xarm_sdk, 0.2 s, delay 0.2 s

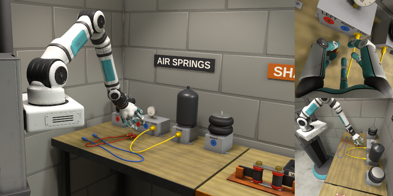R 608 344 85, 61 12 -78, -5 -98 -20, 45, tips 0 -30 147, 29 -9 147, 18 24 147, -18 24 147, -29 -9 147. Base. Camera -171 -1192 591, 47 86 -20, 88 -47 3
arm.set_servo_cartesian([608.0, 344.2, 85.0, -165.9, -36.4, -11.7])
arm.set_gripper_position(240)
arm.move_thumb(0.0, -30.4, 146.7)
arm.move_index(28.8, -9.4, 146.8)
arm.move_middle(17.9, 24.4, 146.5)
arm.move_ring(-17.8, 24.4, 146.7)
arm.move_little(-29.0, -9.2, 146.5)
base.move(0.0, 0.0, 0.0)

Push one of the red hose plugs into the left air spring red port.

arm.set_servo_cartesian([575.4, 392.4, 65.7, -167.6, -34.3, -14.8])
arm.set_gripper_position(256)
arm.move_thumb(0.0, -31.1, 146.8)
arm.move_index(30.0, -9.4, 146.8)
arm.move_middle(19.1, 25.6, 146.5)
arm.move_ring(-18.9, 25.6, 146.7)
arm.move_little(-30.4, -10.2, 146.6)
